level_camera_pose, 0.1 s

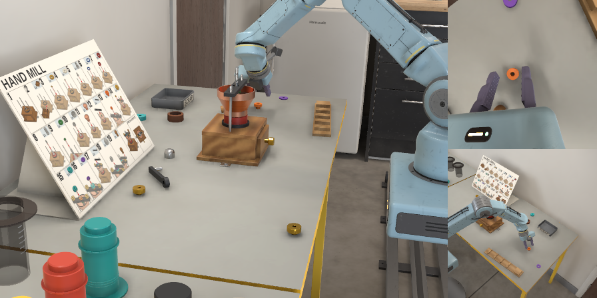R 136 495 1834, 29 81 51, 87 -1 -49, 41. Base. Camera 1312, 1 35 94, 100 -2 0
R534624708529581551587499451041 B500500500

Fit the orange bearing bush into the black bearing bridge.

R533625709
